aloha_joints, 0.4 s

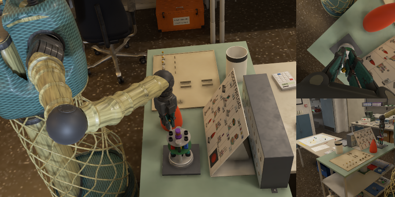R joints 138 75 25 130 -93 -70 -64, 513 -403 229, -1 0 -100, 92 40 -1, 11. Torso joints 796. Base. Camera 419 -1478 1349, 2 74 -67, 98 -14 -13
[2.404, 1.306, 0.442, 2.277, -1.617, -1.214, -1.115, 0.09, 0.796, 0.000, 0.000, 0.000]

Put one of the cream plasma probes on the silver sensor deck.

[2.385, 1.297, 0.435, 2.274, -1.632, -1.190, -1.110, 0.00, 0.796, 0.000, 0.000, 0.000]
